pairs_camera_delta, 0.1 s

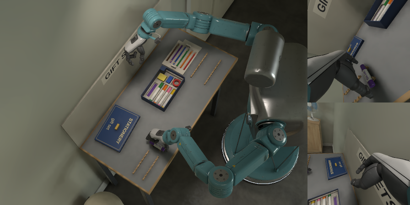R -78 -181 1756, 13 69 71, -98 20 -2, 11, tips 15 28 125, 15 65 125, 7 43 74. L 16 194 1837, -8 59 80, 83 48 -28, 66, tips 15 8 124, 15 -102 125, 6 -44 74. Base. Camera 1799, -7 -41 -91

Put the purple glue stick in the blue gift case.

R: position x=+0 y=+0 z=+0 grip=-1 thumb thumb_x=+0 thumb_y=+0 thumb_z=+0 index index_x=+0 index_y=-1 index_z=+0 middle middle_x=+0 middle_y=+0 middle_z=+0 | L: position x=+1 y=+4 z=+10 grip=+1 thumb thumb_x=+0 thumb_y=+0 thumb_z=+0 index index_x=+0 index_y=+0 index_z=+0 middle middle_x=+0 middle_y=+0 middle_z=+0 | base forward=+0 left=+0 turn_left=+0.0
